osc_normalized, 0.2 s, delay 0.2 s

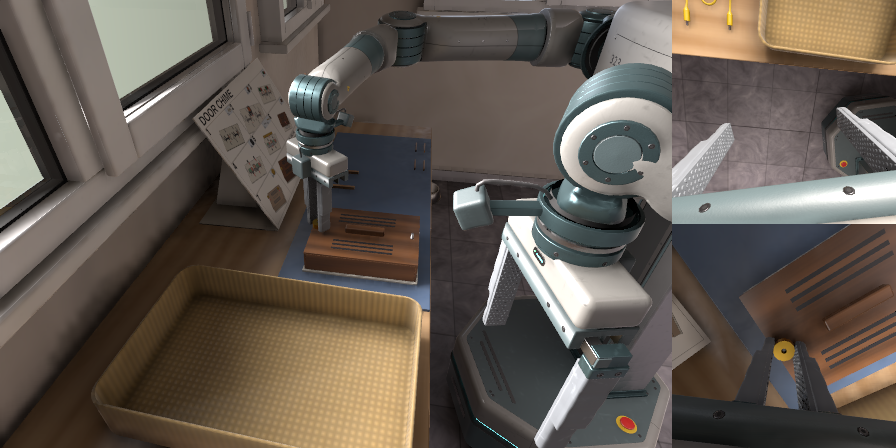R 699 24 830, 0 0 -100, -60 80 0, 24. L 503 486 975, 0 0 -100, 0 -100 0, 128. Base. Camera 704 732 1351, -5 -80 -60, -100 6 0

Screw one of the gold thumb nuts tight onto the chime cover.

[-0.001, -0.003, 0.000, -0.003, 0.001, -0.648, 1.00, 0.000, 0.000, 0.000, 0.000, 0.000, 0.000, -1.00, 0.000, 0.000, 0.000]
